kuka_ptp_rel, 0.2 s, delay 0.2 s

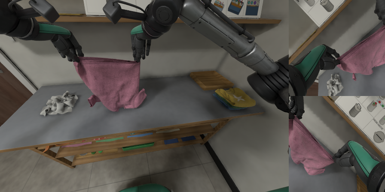R joints 99 38 -64 114 56 -87 56, 529 -45 1136, 26 6 -96, 94 23 26, 0, tips 13 43 124, 21 46 124, 5 53 126, -13 47 122, -28 48 109. L joints 92 60 -55 119 64 -80 44, 531 177 1136, 26 -5 -96, -95 19 -26, 0, tips 16 -50 122, 25 -60 126, 3 -50 123, -12 -51 122, -28 -52 109. Torso joints 226. Base. Head -9 34. Camera 151 -13 1282, 73 -12 -68, -15 -99 2

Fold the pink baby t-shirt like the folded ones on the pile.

R: PTP_REL {A1 0.10, A2 2.66, A3 1.95, A4 1.57, A5 1.03, A6 0.45, A7 -0.86}
L: PTP_REL {A1 1.49, A2 -2.26, A3 0.22, A4 0.52, A5 -1.18, A6 -1.69, A7 1.96}
